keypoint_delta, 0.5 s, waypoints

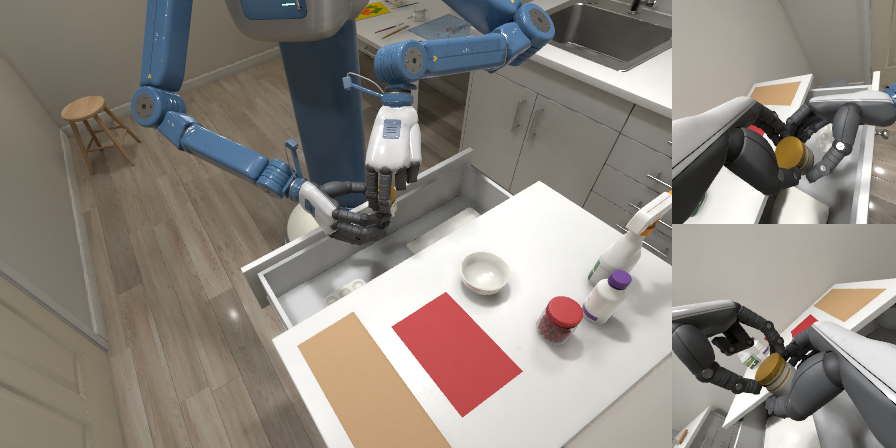R 23 675 652, 98 17 9, 9 0 -100, 71, tips 22 20 177, 30 112 178, 6 112 178, -18 113 173, -39 116 155. L 34 635 651, 0 100 1, 22 -1 97, 55, tips 23 -28 176, 34 -105 178, 9 -102 177, -15 -61 79, -31 -59 72. Camera 945, -9 74 66, 99 12 0

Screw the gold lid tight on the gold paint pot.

R498501499501500475497500528t501521497i500486499m500491499r500488500l500488500 L501500500496499486502499515t503468493i498517497m500514495r500500500l501500500
